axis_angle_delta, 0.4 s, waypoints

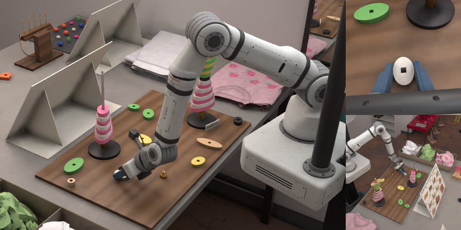R 441 421 30, 71 6 -70, 8 -100 -1, 35. Camera -638 1394 1144, 57 -63 -52, -73 -69 4

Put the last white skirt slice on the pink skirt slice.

position: 0.1 -0.1 1.7; rotation: -0.05 0.04 -1.00 0.5; gripper: 0.1
